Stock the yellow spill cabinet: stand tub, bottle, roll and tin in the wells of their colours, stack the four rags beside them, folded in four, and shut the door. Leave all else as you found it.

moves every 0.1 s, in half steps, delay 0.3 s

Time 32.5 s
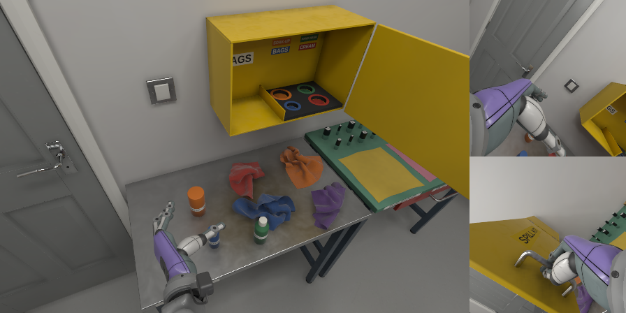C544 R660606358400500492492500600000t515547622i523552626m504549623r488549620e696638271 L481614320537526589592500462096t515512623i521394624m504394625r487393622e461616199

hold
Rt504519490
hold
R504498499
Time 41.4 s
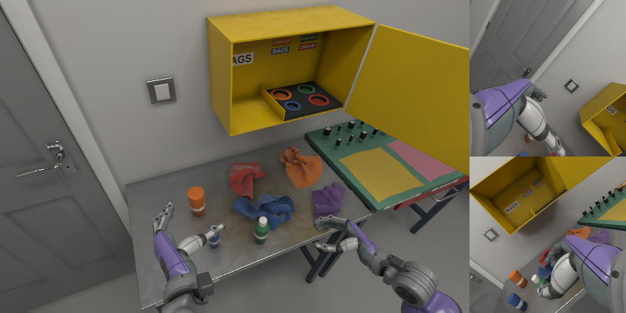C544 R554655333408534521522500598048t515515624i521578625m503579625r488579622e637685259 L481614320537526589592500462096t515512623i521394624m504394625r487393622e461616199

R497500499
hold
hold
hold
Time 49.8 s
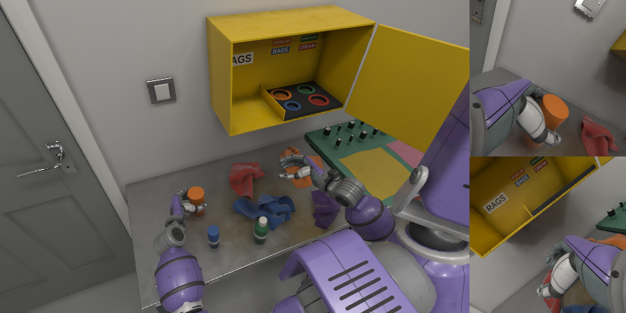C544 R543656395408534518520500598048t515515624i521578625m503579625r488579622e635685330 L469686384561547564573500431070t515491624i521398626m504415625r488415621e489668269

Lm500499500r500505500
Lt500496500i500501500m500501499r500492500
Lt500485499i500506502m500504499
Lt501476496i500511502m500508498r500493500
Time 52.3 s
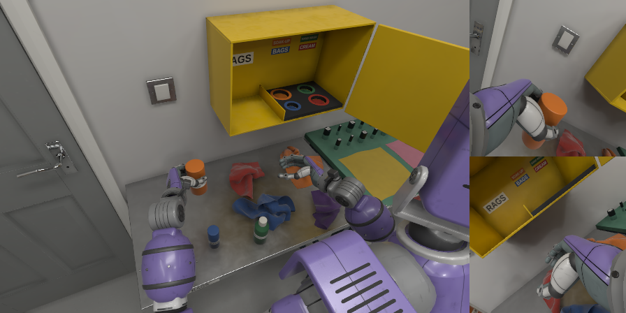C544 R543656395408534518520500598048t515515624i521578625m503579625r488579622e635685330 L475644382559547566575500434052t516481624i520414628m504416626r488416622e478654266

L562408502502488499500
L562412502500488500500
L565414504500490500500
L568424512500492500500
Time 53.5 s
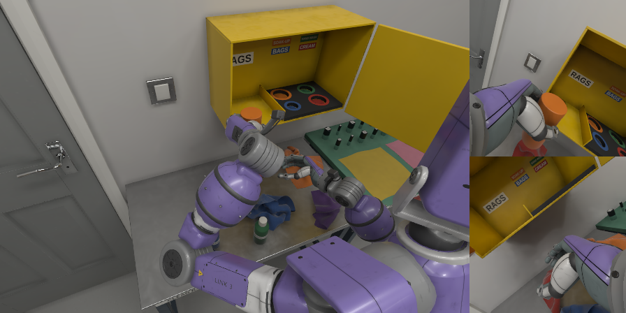C544 R543656395408534518520500598048t515515624i521578625m503579625r488579622e635685330 L519604393544547577587500451052t516481624i520414628m504416626r488416622e479639315

L587484555500492500500e570464583
L580488557500490500500e569464570
L568490562500488500500e561460558
L561494565500488500500e550450546
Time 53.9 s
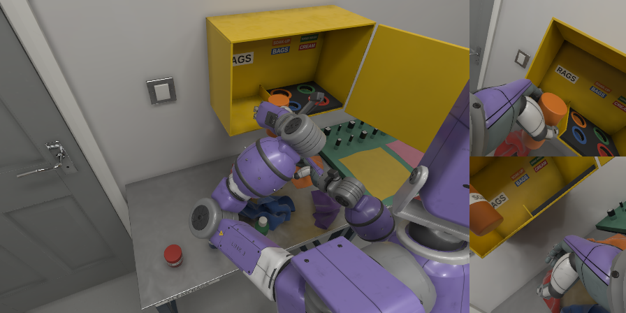C544 R543656395408534518520500598048t515515624i521578625m503579625r488579622e635685330 L538601404539547579590500456052t515481624i520414628m504416626r488416621e493633335

L552498566500488500500e539440536
L549498569502486499500e537434533
L547500570502486499500e546440532
L544500565500486500500e556456530
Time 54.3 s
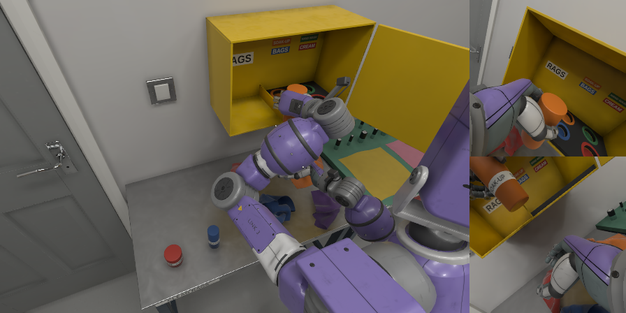C544 R543656395408534518520500598048t515515624i521578625m503579625r488579622e635685330 L550600417532547582593500464052t515481624i520414628m504416626r488416621e504622345

L527498540500492500500
L511500517
hold
hold
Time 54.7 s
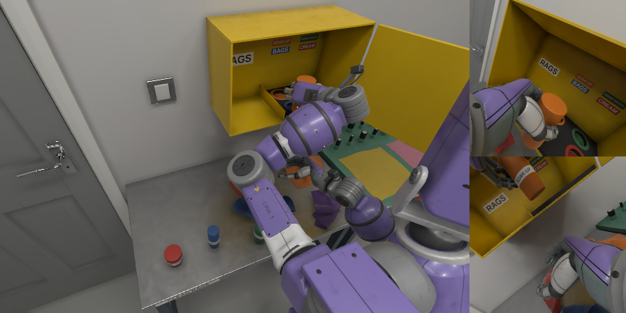C544 R543656395408534518520500598048t515515624i521578625m503579625r488579622e635685330 L558600429524547585596500472052t515481624i520414628m504416626r488416621e512614350

L497500499500500500500
hold
hold
hold
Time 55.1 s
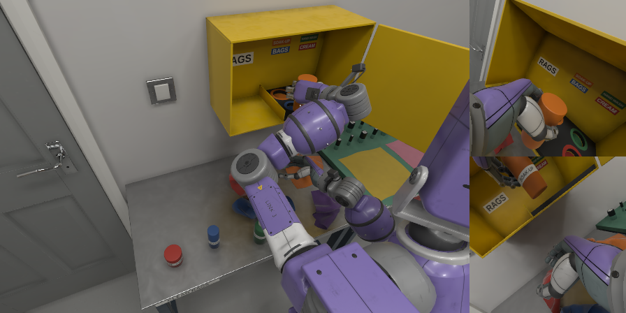C544 R543656395408534518520500598048t515515624i521578625m503579625r488579622e635685330 L559600429524547585596500473052t515481624i520414628m504416626r488416621e514614351

hold
L492500527
L485502556498500501500
L479502572499498503500
L479502569499500503500e516484506
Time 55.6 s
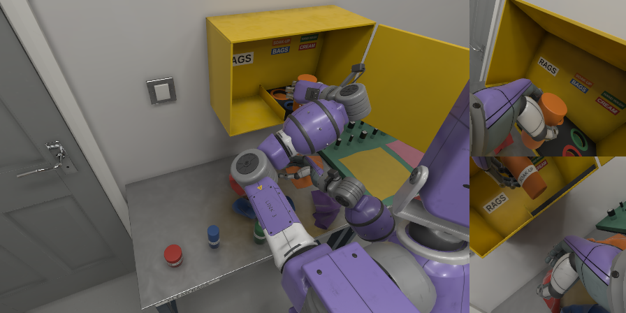C544 R543656395408534518520500598048t515515624i521578625m503579625r488579622e635685330 L558600431524547585596500473052t515481624i520414628m504416626r488416621e514614351

L481502568499500503500e516476506
L481502568499500503500e516464506
L482504563e519462507
L483502557501500502500e521462505
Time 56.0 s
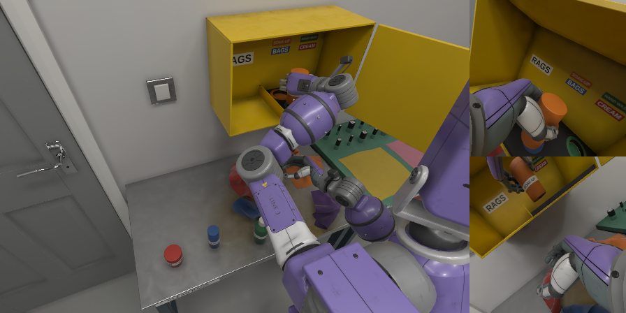C544 R543656395408534518520500598048t515515624i521578625m503579625r488579622e635685330 L555601444523548585596501473052t515481624i520414628m504416626r488416621e517612352

L483502550501500502500e518466502
L483506543e519470504
L485506534e519480504
L489508527e516486502
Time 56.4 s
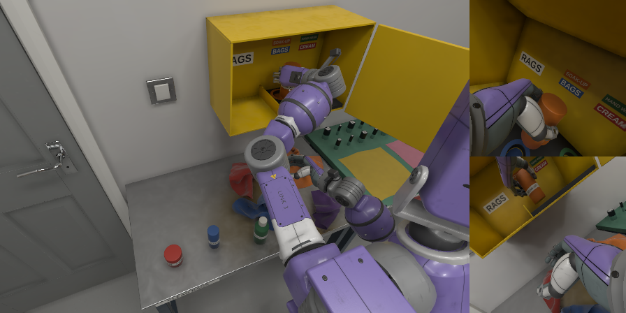C544 R543656395408534518520500598048t515515624i521578625m503579625r488579622e635685330 L551602458522549585596503473052t515481624i520414628m504416626r488416621e522603353

L492512517e508492502
L495512511e506496501
L496506505
hold
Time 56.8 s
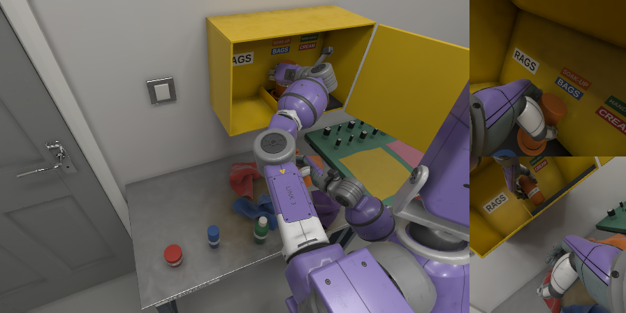C544 R543656395408534518520500598048t515515624i521578625m503579625r488579622e635685330 L548604464522549585596503473052t515481624i520414628m504416626r488416621e525600354

Lt500480496r499503500
hold
hold
Lr500501500
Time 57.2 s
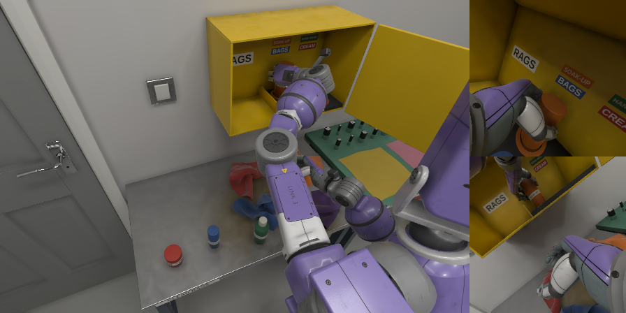C544 R543656395408534518520500598048t515515624i521578625m503579625r488579622e635685330 L548605465522548585596503473052t515481624i520414628m504416626r487416621e525600354

L502498499
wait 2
L503502498
L504506499e500494500
L503510501e499492498
L500510500e497494499
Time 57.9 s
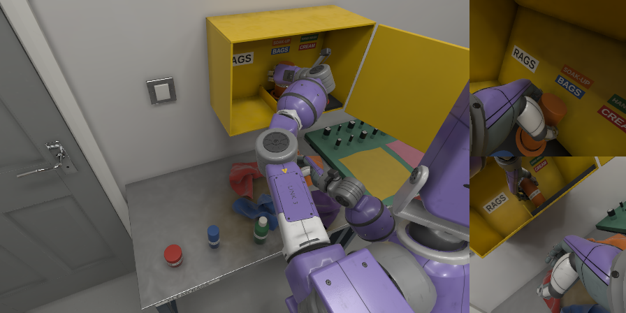C544 R543656395408534518520500598048t515515624i521578625m503579625r488579622e635685330 L548605465522548585596503473052t515482624i520414628m504416626r487416621e525600354

L499510498e494498499
L499514498
L500512500
L500514500t497480495r501502500
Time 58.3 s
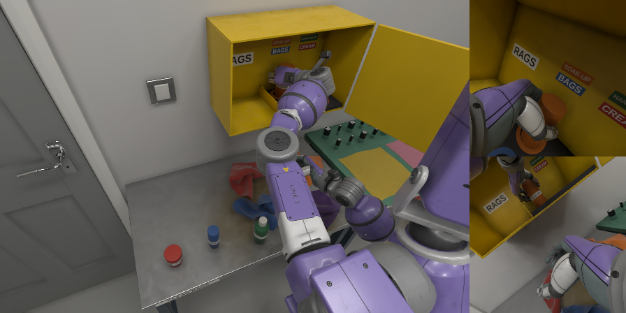C544 R543656395408534518520500598048t515515624i521578625m503579625r488579622e635685330 L549607465522548585596503473052t517481624i521414628m504416626r487416621e525599354

L500514500
L500514500t494480495r501501500
hold
Lt492481495i500503500
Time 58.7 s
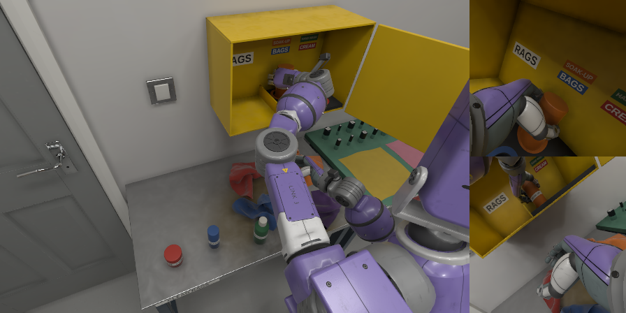C544 R543656395408534518520500598048t515515624i521578625m503579625r488579622e635685330 L548608464522548585596503473051t519480624i521413628m504416626r487417621e524600354

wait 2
L502502499t491481495
L502496499
L502488499
L500482500
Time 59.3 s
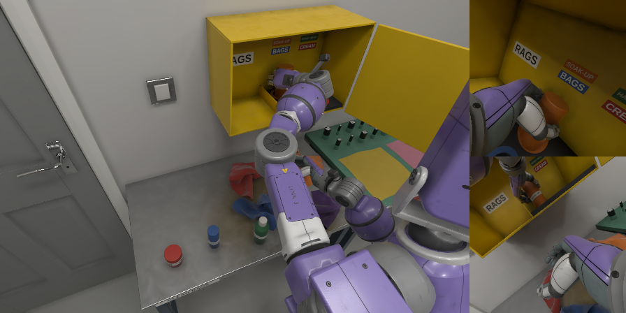C544 R543656395408534518520500598048t515515624i521578625m503579625r488579622e635685330 L548608465522548585596503473051t519481624i521413628m505416626r488417621e525600354

L500480500
L500480500t499479496i500499500r500504500e503480498
L500486500
Lt502480496i500501500r500503500
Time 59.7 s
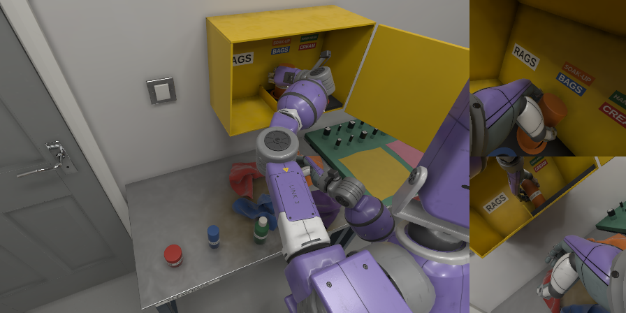C544 R543656395408534518520500598048t515515624i521578625m503579625r488579622e635685330 L548605465522549585596503473052t511482624i521415628m504416626r488415621e525598354

hold
hold
L501502504498500501500
L503504508
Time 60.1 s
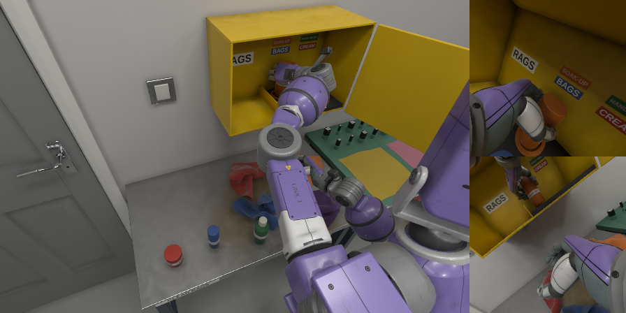C544 R543656395408534518520500598048t515515624i521578625m503579625r488579622e635685330 L548604465522548585596503473052t512482624i521415628m504416626r487416621e526596353

L503506508t502479496r500503500
L502508503
L498508501
L500506500
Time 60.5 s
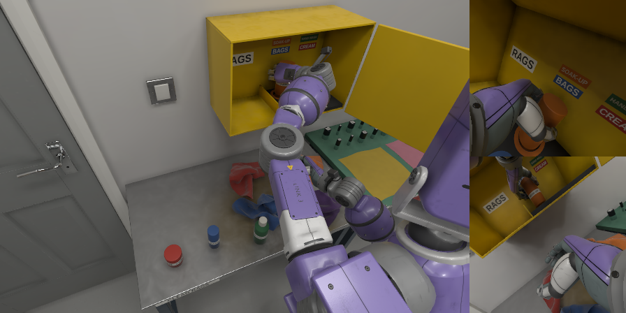C544 R543656395408534518520500598048t515515624i521578625m503579625r488579622e635685330 L549604466522549584596503473052t513482624i521415628m504416626r487416622e528597354

L501504502r500501500
hold
L502500503
L502498503
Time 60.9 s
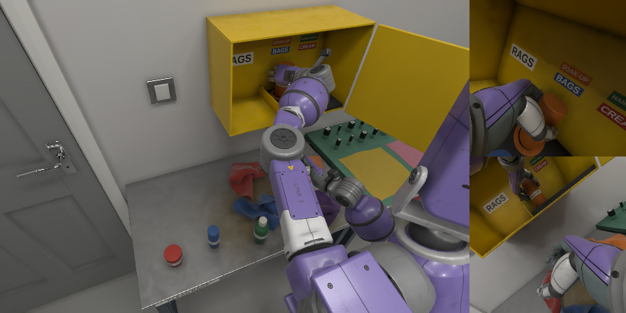C544 R543656395408534518520500598048t515515624i521578625m503579625r488579622e635685330 L549606466522549584596503473052t514482624i521415628m504416626r487416622e528597354

L501500502502500499500
L501502497503500498500
L497506495505500497500
L496506493507500496500
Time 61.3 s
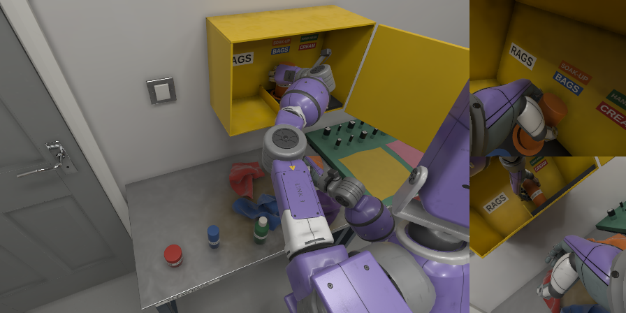C544 R543656395408534518520500598048t515515624i521578625m503579625r488579622e635685330 L549606467522549584596503473052t514482624i521415628m504416626r487416622e529598354

hold
hold
hold
L502496496503500505500
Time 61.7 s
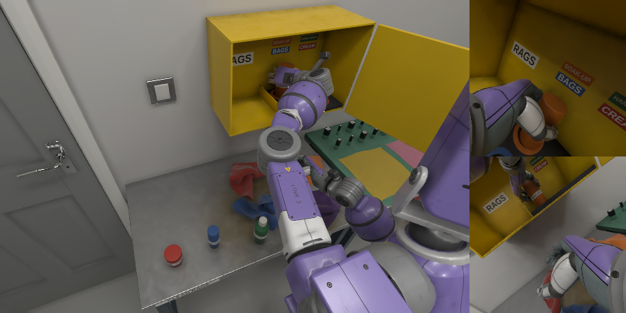C544 R543656395408534518520500598048t515515624i521578625m503579625r488579622e635685330 L549607466523545586596502473052t515481624i521414628m504416626r487416622e525599354

L503492493504500507500
L501490494504500507500
L496492498
L494496499
L494498499
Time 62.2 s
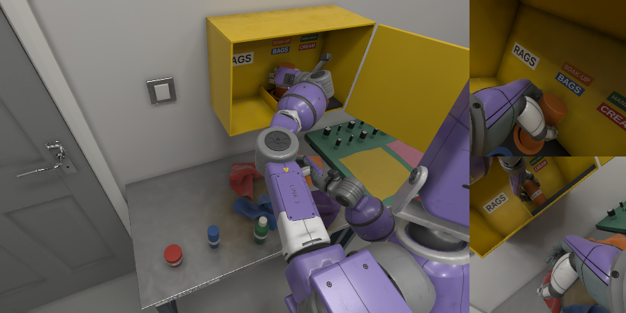C544 R543656395408534518520500598048t515515624i521578625m503579625r488579622e635685330 L549606465522544587596505473052t515482624i521414628m504416626r487416622e524599354

L496500498
hold
hold
hold
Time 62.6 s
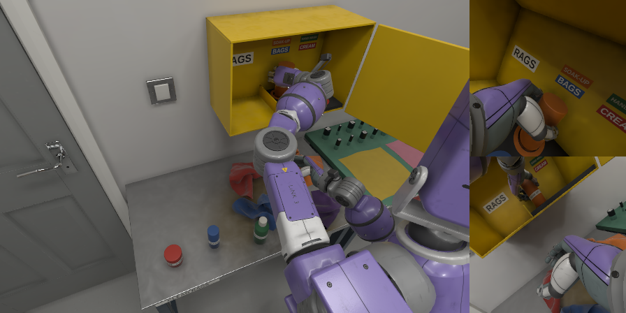C544 R543656395408534518520500598048t515515624i521578625m503579625r488579622e635685330 L548605465521544587596506473052t515482624i521414628m504416626r487416622e523599353

L500502500
hold
L500504500
L500504500
L500506500i499502500m501518495r500502500
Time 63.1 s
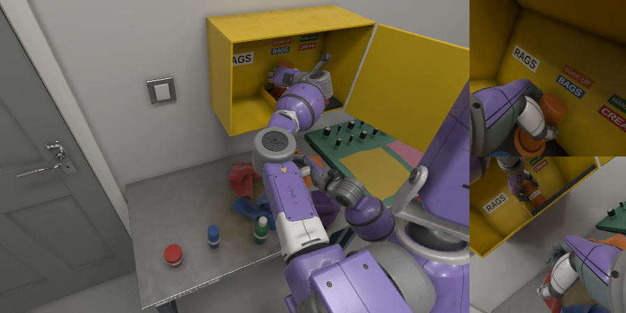C544 R543656395408534518520500598048t515515624i521578625m503579625r488579622e635685330 L548606465521544587596506473052t515482624i521414628m504416626r487416622e523599353

L500504500
L500506500
L500506500
hold
